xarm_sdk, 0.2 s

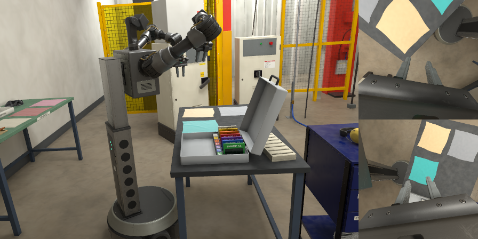R 420 -195 478, 0 42 -91, 100 0 0, 40. L 494 235 321, 0 0 -100, -100 -1 0, 40. Base. Camera -508 -1716 662, 42 85 -31, 89 -46 -6
right.set_servo_cartesian([420.1, -195.0, 477.7, 179.9, -25.1, 89.9])
right.set_gripper_position(306)
left.set_servo_cartesian([493.7, 235.5, 321.3, 179.9, 0.1, -89.7])
left.set_gripper_position(306)
base.move(0.0, 0.0, 0.0)

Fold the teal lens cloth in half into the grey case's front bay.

right.set_servo_cartesian([419.0, -194.6, 478.2, 179.9, -25.1, 90.0])
left.set_servo_cartesian([492.8, 235.8, 321.7, 180.0, 0.1, -89.7])
base.move(0.2, 0.0, -7.2)
